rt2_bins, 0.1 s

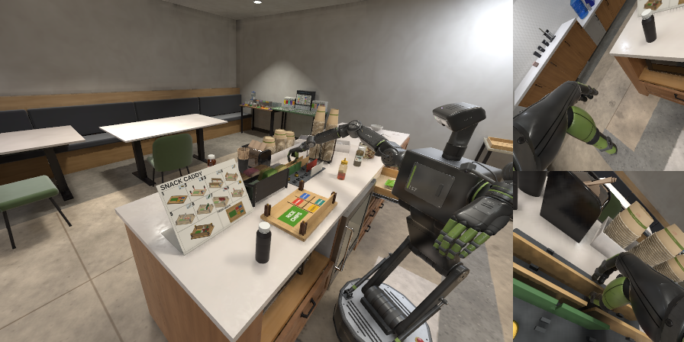R 290 -828 266, 6 -9 -99, 50 -86 11, 21, tips 15 29 124, 24 65 126, 6 65 125, -10 40 66, -22 39 59. L 419 287 503, 0 1 -100, -100 1 0, 96, tips 15 12 123, 21 -106 124, 4 -106 125, -13 -107 122, -28 -104 102. Base. Camera 1055 518 888, -30 -85 -43, -95 32 4

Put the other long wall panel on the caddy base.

0 128 129 126 128 128 128 199 128 128 128 128 128 128 128 128 128 128 128 128 128 128 128 128 128 128 128 128 128 0 128 128 128 128 128 128 128 128 128 128 128 128 128 128 128 128 128 128
